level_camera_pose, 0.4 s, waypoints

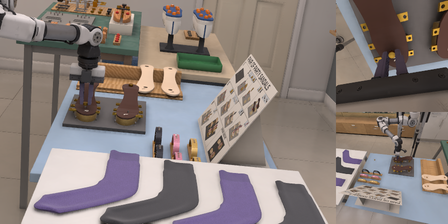R -204 620 1737, 1 100 0, 100 -1 3, 15. Base. Camera 687, 4 34 94, 99 -12 0
R449655684501600500600499503015 B500500500

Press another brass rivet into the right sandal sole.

R449657684501600500600499503007
